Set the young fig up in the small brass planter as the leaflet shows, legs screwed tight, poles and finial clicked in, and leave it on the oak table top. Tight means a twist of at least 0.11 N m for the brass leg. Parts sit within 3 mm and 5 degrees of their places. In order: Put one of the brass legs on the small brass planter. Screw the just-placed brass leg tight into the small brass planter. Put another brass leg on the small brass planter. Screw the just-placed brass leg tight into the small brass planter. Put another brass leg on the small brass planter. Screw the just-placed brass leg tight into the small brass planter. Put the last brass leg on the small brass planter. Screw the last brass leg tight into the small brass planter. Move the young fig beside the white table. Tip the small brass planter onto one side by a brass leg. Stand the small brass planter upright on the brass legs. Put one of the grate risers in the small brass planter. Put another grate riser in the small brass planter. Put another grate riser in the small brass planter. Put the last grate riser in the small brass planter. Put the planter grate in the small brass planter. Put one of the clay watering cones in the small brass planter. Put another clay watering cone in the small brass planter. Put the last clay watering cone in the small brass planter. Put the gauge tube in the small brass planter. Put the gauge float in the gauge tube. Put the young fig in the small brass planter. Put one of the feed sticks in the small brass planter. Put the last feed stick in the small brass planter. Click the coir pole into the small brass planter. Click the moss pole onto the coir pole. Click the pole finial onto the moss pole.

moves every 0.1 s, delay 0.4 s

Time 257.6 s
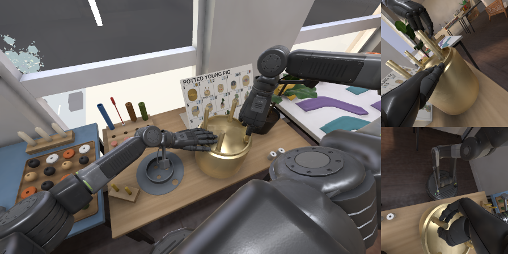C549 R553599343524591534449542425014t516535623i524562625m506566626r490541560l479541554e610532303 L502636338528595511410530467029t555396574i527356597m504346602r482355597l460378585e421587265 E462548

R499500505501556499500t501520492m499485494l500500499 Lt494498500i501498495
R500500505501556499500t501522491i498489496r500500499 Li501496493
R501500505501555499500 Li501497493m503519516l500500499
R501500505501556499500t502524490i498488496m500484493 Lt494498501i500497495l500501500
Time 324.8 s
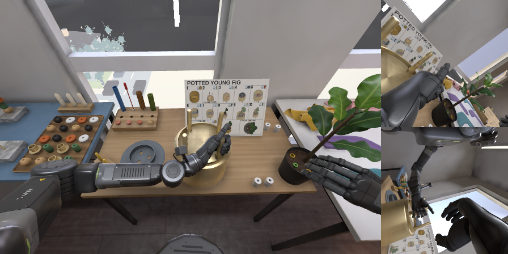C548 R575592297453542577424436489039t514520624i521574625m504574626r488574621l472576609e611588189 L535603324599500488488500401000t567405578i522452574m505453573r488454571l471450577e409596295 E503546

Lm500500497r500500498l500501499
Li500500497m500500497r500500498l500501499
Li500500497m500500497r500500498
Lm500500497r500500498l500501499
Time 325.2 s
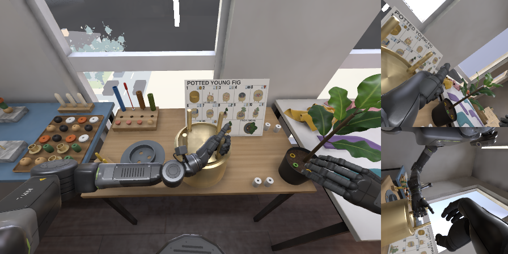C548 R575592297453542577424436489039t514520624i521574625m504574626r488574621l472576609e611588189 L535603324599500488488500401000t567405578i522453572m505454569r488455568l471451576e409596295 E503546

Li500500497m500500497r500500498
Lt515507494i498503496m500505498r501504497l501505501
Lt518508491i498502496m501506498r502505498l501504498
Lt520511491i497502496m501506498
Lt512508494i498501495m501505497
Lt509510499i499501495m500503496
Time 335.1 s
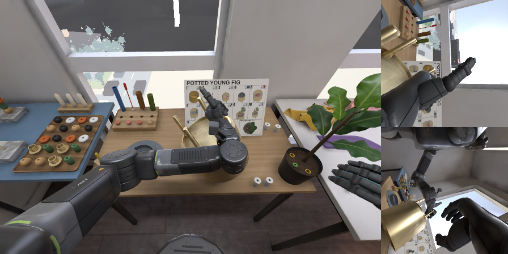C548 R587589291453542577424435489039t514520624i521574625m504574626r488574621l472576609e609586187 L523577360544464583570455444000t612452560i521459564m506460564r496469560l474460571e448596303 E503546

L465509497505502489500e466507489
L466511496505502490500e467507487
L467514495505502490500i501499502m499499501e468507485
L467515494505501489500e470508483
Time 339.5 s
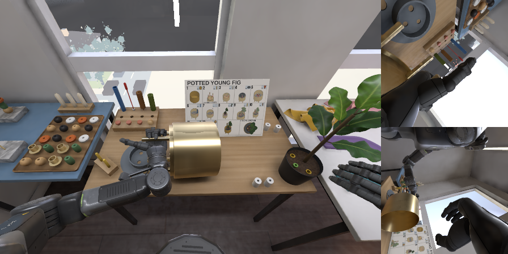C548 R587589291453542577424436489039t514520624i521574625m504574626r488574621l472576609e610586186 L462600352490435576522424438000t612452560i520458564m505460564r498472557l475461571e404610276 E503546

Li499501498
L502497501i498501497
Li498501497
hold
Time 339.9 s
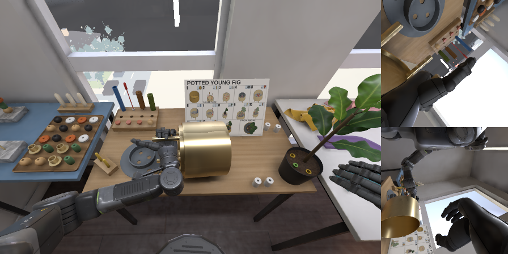C548 R587589291453542577424435489039t514520624i521574625m504574626r488574621l472576609e610586186 L469601353490435576522424438000t612452560i521457565m505460564r498472557l475461571e411612279 E503546

Li500501500
L499498501499500498500i501500502
L497501501499500497500i502499503
L494503500499500496500i503498504
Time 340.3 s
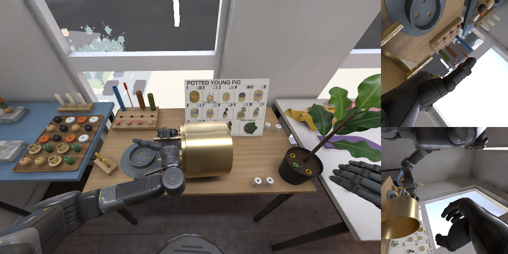C548 R587589291453542577424436489039t514520624i521574625m504574626r488574621l472576609e610586186 L469601353490435576522424438000t612452560i519458562m505460564r498472557l475461571e411612279 E503546

L492505500499500495500
L491506500500500495500i499500498
L492506500500500495500
L493504500499500496500
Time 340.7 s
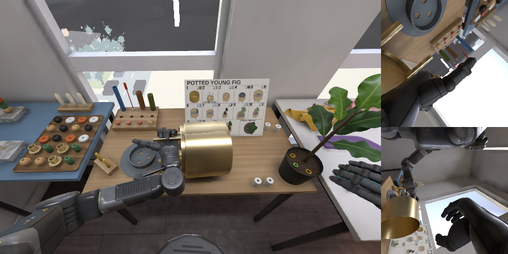C548 R587589291453542577424436489039t514520624i521574625m504574626r488574621l472576609e610586186 L469602353489436576520424438000t612452560i521458564m505460564r498472557l475461571e411612279 E503546

L496501501i499501499
hold
Li500501500
Li500500501
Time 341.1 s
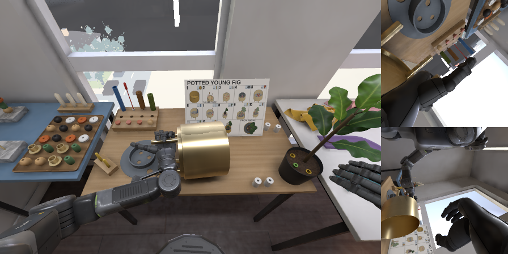C548 R587589291453542577424436489039t514520624i521574625m504574626r488574621l472576609e610586186 L465605352485435575516424437000t612452560i521458563m505460564r498472557l475461571e409612276 E503546

Rt501502500i500499500m500498500r500499500l500499500 Li501500501
R495498504499499501500t501504500
R489498508498497502500t500501500
R476499518496493504500i500499500
R463502528494491506500t500499500
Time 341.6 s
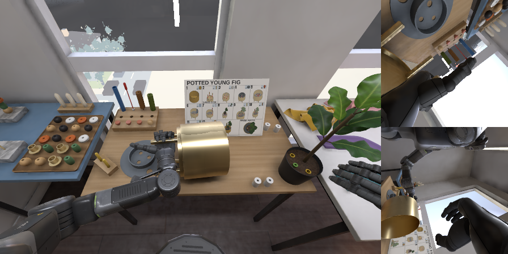C548 R587589291453542577424436489038t515520624i521574625m504574626r488574621l472576609e610586186 L465605352484436575515423438000t612452560i520459564m505460564r498472557l475461571e408613276 E503546

R453503535492489508500
R449504537491488509500
R453505535492487508500
R461505530493488508500
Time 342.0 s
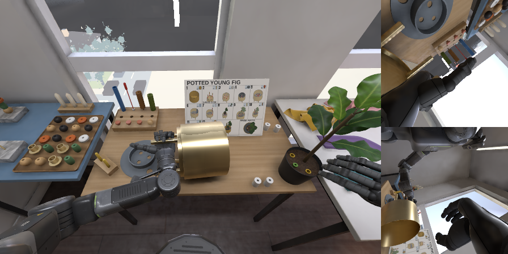C548 R578589298444543571429431486036t515522624i521573625m504572626r488573621l472576609e615585195 L465605353484436575515423438000t612452560i521459564m505460564r498472557l475461571e408613276 E503546

R465504527493489508500e499517550
R468506528491489509500e488529550 L499500500500500500500
R470508531490487510500e479534554
R471510533489485510500e473533557
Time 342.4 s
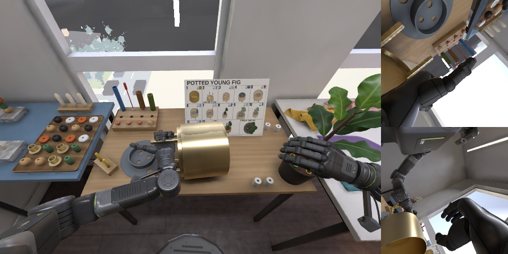C548 R558591311427542554441421483036t515522624i521572625m504572626r488573621l472576609e624584218 L464605352484437576515423438000t612452560i521459564m505460564r498472557l475461571e408613276 E503546

R475512536489484511500e468528560 L499499500
R481517540488483511500e463523563
R486520542488483511500 Li499499499
R489520538490485510500
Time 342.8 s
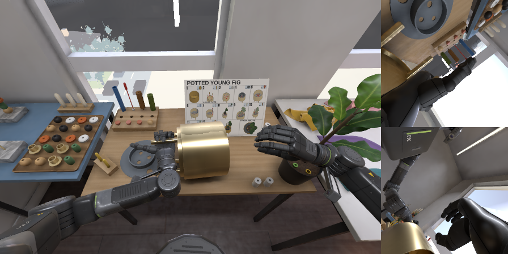C548 R547594321415538536454413484036t515522624i521572625m504572626r488573621l472576609e620594234 L464605353484436575515423438000t612452560i521459564m505460564r498472557l475461571e408613276 E503546

R492517531492489507500
R495515526494492505500
R496514524495493505500
R492513521495494504500 Li501500500
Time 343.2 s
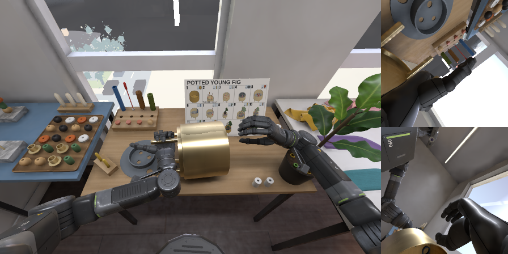C548 R540601336404527508473404491036t515522624i521572625m504572626r488573621l472576609e605604260 L465605352484437576515423438000t612452560i521458564m505460564r498472557l475461571e408613275 E503546

R484510515496496502500
R478507509498497501500 Li501500501
R475502502
R475500498
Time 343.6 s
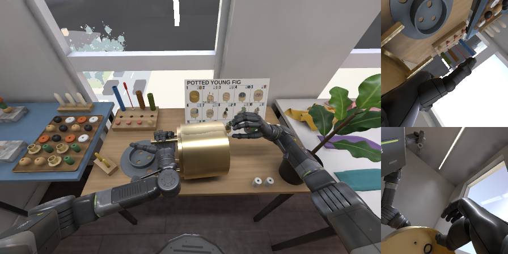C548 R537608347402517492484401497036t515522624i521572625m504572626r488573621l472576609e585601283 L465605352484437576515423438000t612452560i520458563m505460564r498472557l475461571e408613275 E503546

R480499496 Li499500499
R486499497 Li498500498
R493499499
Li499499498
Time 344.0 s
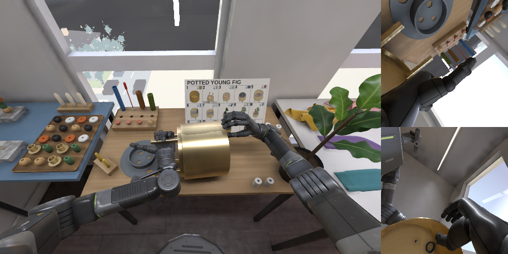C548 R527610349402515489485401498036t515522624i521572625m504572626r488573621l472576609e578601287 L465605352484437576515423438000t612452560i521458564m505460564r498472557l475461571e409613275 E503546

Li500499499
R500499499 Li501499500
Li502499502
Li503499502
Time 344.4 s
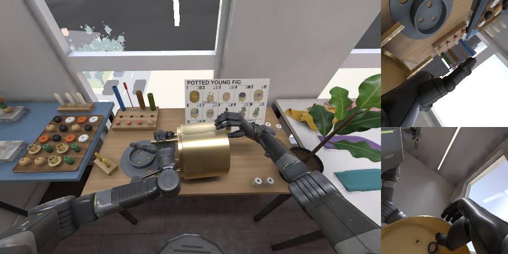C548 R524610349402516489485401498036t515522624i521572625m504572626r488573621l472576609e577602287 L465605352484437576515423438000t612452560i519458563m505460564r498472557l475461571e408613275 E503546

hold
R500498498
Li497501498
R501499498 Li497502497
Li497502497
Li498501498
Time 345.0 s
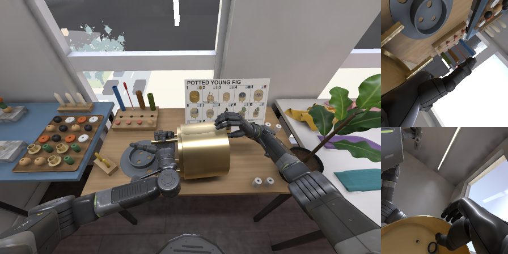C548 R524610349402516489485401498036t515522624i521572625m504572626r488573621l472576609e577602286 L465605352484437576515423438000t612452560i523457565m505460564r498472557l475461571e408612275 E503546

Rt500501500i500499500m500498500r500499500l500499500 Li499500500
R499499499t500504500i500496500m500494500r500496500l500496500 Li501498502
Ri500496500l500496500 Li503497503
Rt500504500i500496500m500494500r500496500l500495500 Li503497503
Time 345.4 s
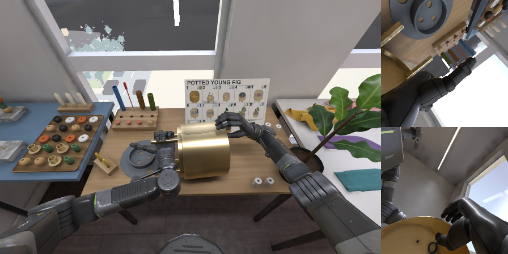C548 R524610348402516489485401498036t515522624i521572625m504572626r488573621l472576609e577602286 L465605352484437576515423438000t612452560i519459562m505460564r498472557l475461571e408612275 E503546

Rt500503500i500496500m500494500r500496500l500495500 Li503497503
Rt500503500i500496500m500494500r500496500l500494500 Li501498501
Rt500504500i500495500m500494500r500496500l500494500 Li500500499
Rt500504500i500495500m500494500r500496500l500494500 Li497503496
Rt500504500i500495500m500494499r500496500l500494500
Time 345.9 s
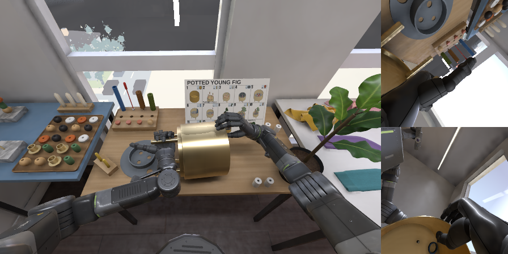C548 R524610348402516489485401498025t515526624i521568625m504565626r488569621l472570610e577602286 L465605352484437576515423438000t612452560i522457565m505460564r498472557l475461571e408612275 E503546

Rt500504500i500495500m500494499r500496500l500494500 Li499501499
Rt500504500i500495500m500495500r500496500l500494500
Rt500504500i500495500m501500500r500496500l501494500
R500499499t500504500i500495500r500496500l501495500 Li501499500
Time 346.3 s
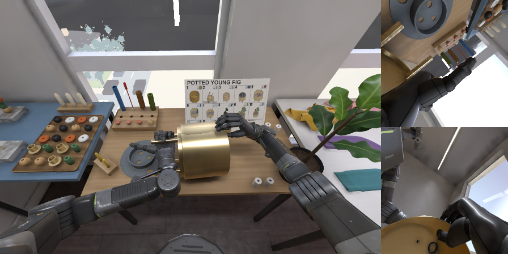C548 R524610348402516489485401498014t515530624i521561625m504557626r488563621l472562610e577602286 L465605352484437576515423438000t612452560i521458564m505460564r498472557l475461571e408612275 E503546

Rt500504500i500494500m500501499r500496500
Rt500504500i500500499r500496500
Rt499504500i500500499r500496500
Rt499505500r500496500 Li499500500
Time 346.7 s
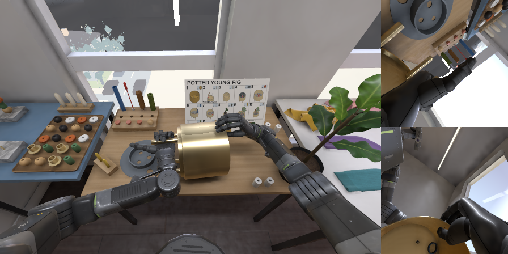C548 R524610348402515489485401498005t515535624i521556626m504555626r488558621l472555610e577602286 L465605352484437576515423438000t612452560i521458564m505460564r498472557l475461571e408613275 E503546

Rt501508497i499492498m500498499r500495500l500498500
Rt503519491i499485494m501494497 Li498501499
Rt504530484i498479491m501491496r501495498
Rt504530484r501495497 L498499499t486480511i502491513m500492513r492488514l496493499
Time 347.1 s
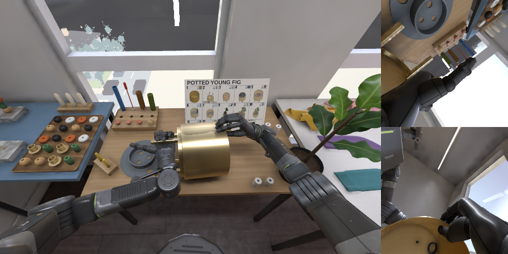C548 R524610348402516489485401498001t515539625i521556626m504556625r488553621l473553610e577602286 L465605352484437576515423438000t612452560i521458564m505460564r498472557l475461571e408613275 E503546

L495500499t463459518i503471532m500479532r490476529l495487507
Rm500494497 L489499499t460460517i503463535m500468539r492462540l495479517
L483499498i501471523m500467530r494463532l497480517e484493496
L476499496i500487508m500479514r498478515l499487509e478490494
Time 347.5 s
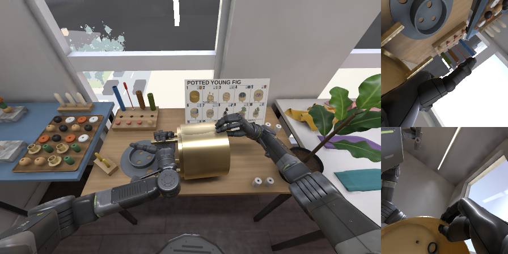C548 R524610348402515489485401498000t516541624i522554626m504554624r488551622l473551610e578602286 L465605352484437576515423438000t612452560i519459563m505460564r498472557l475461571e408612275 E503546

L469499496t490494500i500496503m500487505r501488505l499492504e472487491
L463498495r501494502e468485487
L459497495e466482485
L460495495l500499500e467480485
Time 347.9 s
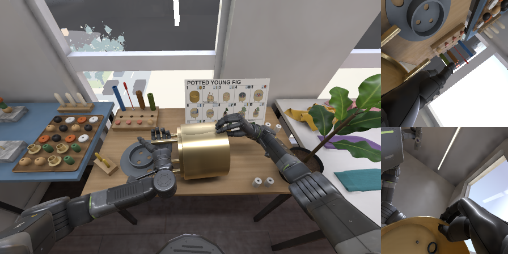C548 R524610348402515489485401498000t516541624i524554626m504553624r488551621l473551610e577602286 L459605352484437576515423438000t572409580i523422603m505424608r486430603l469437589e402610273 E503546

L463493496e471479487
L472494496
Ri496480490 L486496498
L497498499
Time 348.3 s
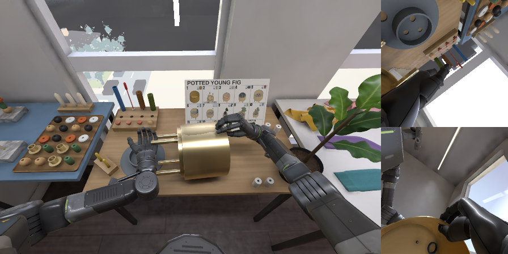C548 R524610348402515489485401498000t517541624i524554626m504553624r488550621l473551610e577602286 L444605350484437576515423438000t565405580i523420604m505416611r487422606l468432591e389603268 E503546

hold
hold
hold
hold
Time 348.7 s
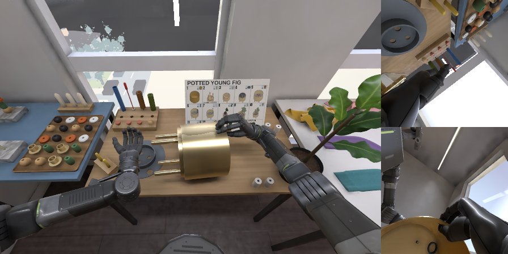C548 R524610348402515489485401498000t516541624i522554626m504553624r488551621l473551610e578602287 L434603349484437576515423438000t565405580i523420604m505416611r487422606l468432591e383598265 E503546

L501499498
hold
L501499498
hold
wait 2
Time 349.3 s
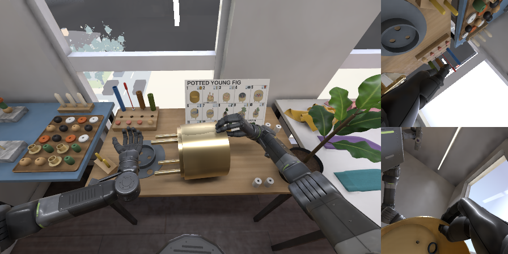C548 R524610348402515489485401498000t516541624i520554626m504553624r488551621l473551610e577602287 L434603349484437576515423438000t565405580i523420604m505416611r487422606l468432591e383599265 E503546

Lt505505504i500498505m500499501
Lt512531520i500491515m500495505r500508497l500502500
Lt499562537i501481518m500491508r501523489l503513496
Lt465584538i501477511m501486510r502533474l507524484
Lt446575522i501487504m501487508r503528469l509524473
Lt456545507r502513477l510515478
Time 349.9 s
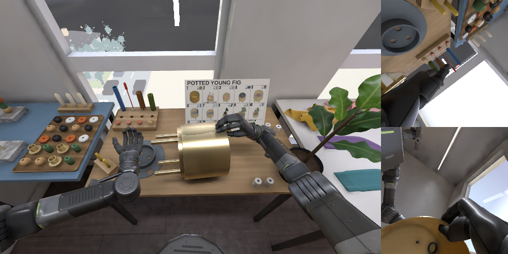C548 R524610348402515489485401498000t516541624i520554626m504553624r488551621l473551610e577602287 L435603349484437576515423438000t568408583i523418608m505415612r487422606l468432591e383599265 E503546

Lt478522497m500494502l505504488
Lm500496501r500501494l502501494
Lt494503499r500501496l500500496
Lr500500498l500500498
